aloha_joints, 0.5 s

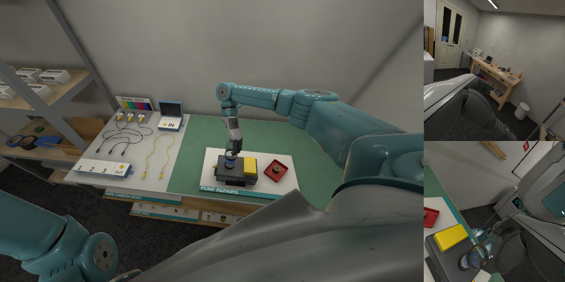R joints 65 38 -78 65 98 -105 -136, 406 -291 1050, 0 0 -100, -96 28 0, 48, tips 15 14 124, 22 77 125, 4 78 125. L joints 31 -9 4 137 114 98 -100, 409 409 1357, 79 38 -48, 43 -90 0, 96, tips 15 12 123, 21 -106 124, 4 -106 125. Torso joints 521. Base. Head -26 51. Camera 87 -33 1573, 57 -28 -78, -44 -90 0
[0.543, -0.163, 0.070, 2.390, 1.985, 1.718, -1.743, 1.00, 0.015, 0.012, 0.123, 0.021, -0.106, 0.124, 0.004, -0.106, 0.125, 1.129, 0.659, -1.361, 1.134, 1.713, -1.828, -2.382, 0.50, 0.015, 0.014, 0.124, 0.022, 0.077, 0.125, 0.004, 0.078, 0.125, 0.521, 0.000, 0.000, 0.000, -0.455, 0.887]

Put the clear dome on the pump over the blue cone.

[0.543, -0.163, 0.070, 2.391, 1.986, 1.719, -1.743, 1.00, 0.015, 0.012, 0.123, 0.021, -0.106, 0.124, 0.004, -0.106, 0.125, 1.123, 0.645, -1.376, 1.145, 1.685, -1.836, -2.432, 0.35, 0.017, 0.036, 0.120, 0.020, 0.062, 0.122, 0.004, 0.070, 0.123, 0.521, 0.000, 0.000, 0.000, -0.454, 0.887]
